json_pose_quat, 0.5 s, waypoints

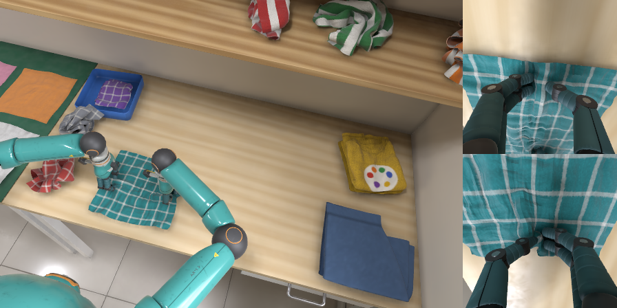R 541 -139 795, 0 1 -100, 100 3 0, 7, tips 0 -12 143, 12 12 145, -12 12 144. L 535 77 796, -1 0 -100, 100 4 -1, 15, tips 0 15 143, 12 -17 145, -12 -17 145. Base. Camera 109 -404 1842, 53 8 -84, 25 -97 6
{"right": {"position": [0.541, -0.139, 0.795], "rotation": [0.003, -0.696, -0.718, -0.004], "gripper": 0.007, "thumb": [0.000, -0.012, 0.143], "index": [0.012, 0.012, 0.145], "middle": [-0.012, 0.012, 0.144]}, "left": {"position": [0.535, 0.077, 0.796], "rotation": [0.002, -0.694, -0.720, 0.003], "gripper": 0.015, "thumb": [0.000, 0.015, 0.143], "index": [0.012, -0.017, 0.145], "middle": [-0.012, -0.017, 0.145]}, "base": [0.000, 0.000, 0.000]}

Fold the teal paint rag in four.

{"right": {"position": [0.539, -0.140, 0.791], "rotation": [0.004, -0.696, -0.718, -0.002], "gripper": 0.008, "thumb": [0.000, -0.012, 0.144], "index": [0.012, 0.011, 0.146], "middle": [-0.012, 0.012, 0.146]}, "left": {"position": [0.535, 0.077, 0.791], "gripper": 0.013, "thumb": [0.000, 0.014, 0.144], "index": [0.012, -0.015, 0.145], "middle": [-0.012, -0.015, 0.146]}}
